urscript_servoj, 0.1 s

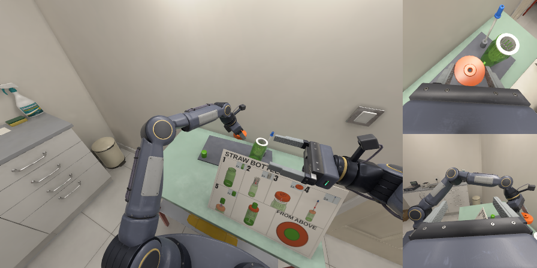R joints 13 -11 -3 119 68 82 69, 345 -131 400, 27 96 -7, 96 -28 -2, 110. L joints -8 57 27 57 -21 49 147, 663 -67 183, 31 -52 -80, -86 -50 0, 71. Torso joints 516. Base. Camera 54 18 687, 73 17 -67, 23 -97 0
servoj([0.2251, -0.1965, -0.0535, 2.0775, 1.1796, 1.4253, 1.2115]) # right
rq_move(0) # right
servoj([-0.1374, 0.9914, 0.4652, 0.9879, -0.3702, 0.8565, 2.5649]) # left
rq_move(91) # left
set_torso([0.516])
set_base([0.000, 0.000, 0.0000])

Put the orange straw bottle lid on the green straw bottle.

servoj([-0.1931, 0.9942, 0.4795, 0.9135, -0.3561, 0.9461, 2.5444]) # left
rq_move(113) # left
